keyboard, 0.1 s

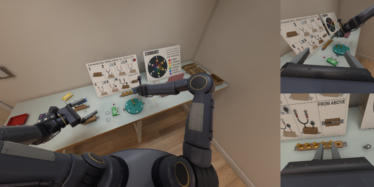R -33 598 582, -28 66 70, 93 0 37, 22. L -302 469 314, 59 24 78, 77 12 -62, 110. Base. Camera 673, 0 75 66, 100 0 0

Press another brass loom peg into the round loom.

R> d1 f1 w6
